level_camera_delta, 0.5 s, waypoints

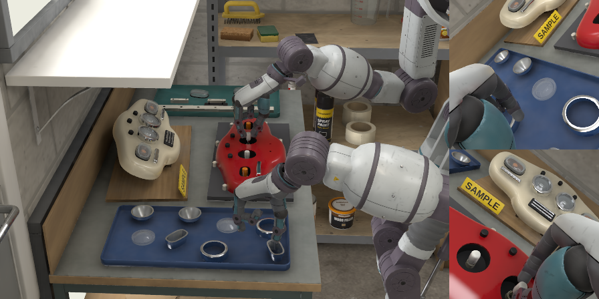R 62 849 1670, -6 100 -1, -99 -6 -12, 0, tips 22 44 153, 24 73 155, 9 55 79. L 67 857 1205, 1 100 0, 88 -1 -48, 41, tips 22 -16 153, 21 -100 155, 8 -54 93. Base. Camera 925, 0 48 88, 100 1 0

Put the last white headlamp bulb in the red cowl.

R498509501501501498500t501511497i501490497m500499501 L500500500500500500501t500500500i500500500m500500500 B500500500
